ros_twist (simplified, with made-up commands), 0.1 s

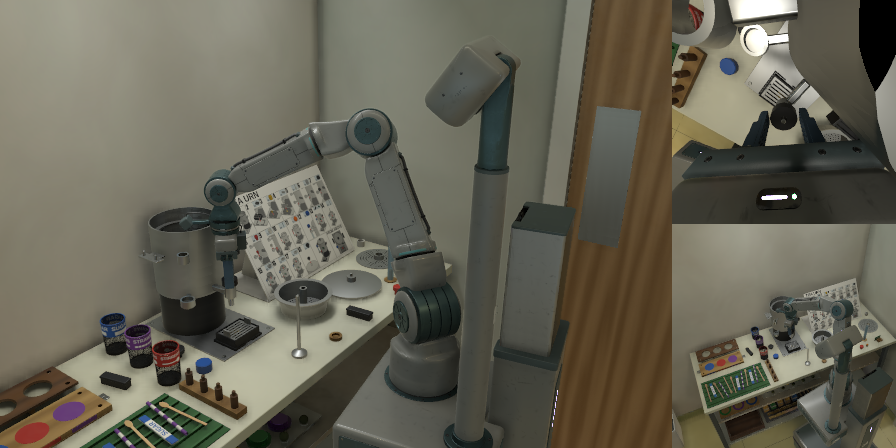R 541 2 162, 0 0 -100, 57 -82 0, 43. Base. Camera -273 1097 842, 41 -83 -38, -90 -44 -1

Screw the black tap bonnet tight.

twist: {linear: {x: 0.000, y: 0.000, z: 0.000}, angular: {x: -0.04, y: -0.02, z: -1.64}}
gripper: {position: 0.037}
cmd_vel: {linear: {x: 0.000, y: 0.000}, angular: {z: 0.00}}
